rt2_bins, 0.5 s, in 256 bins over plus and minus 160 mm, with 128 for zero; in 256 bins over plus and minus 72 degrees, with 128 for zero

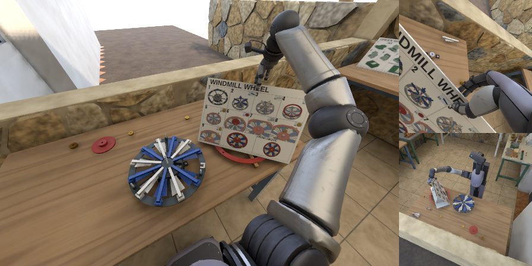R 485 -473 284, -19 18 -97, 69 -67 -26, 20, tips 13 23 105, 20 55 106, 5 56 105, -8 34 55. Base. Head -26 46. Camera 123 -38 538, 63 -30 -72, -43 -90 0

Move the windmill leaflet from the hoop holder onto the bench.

0 128 128 128 128 128 128 229 128 134 128 128 125 128 128 123 128 128 128 128 128 128 128 128 128
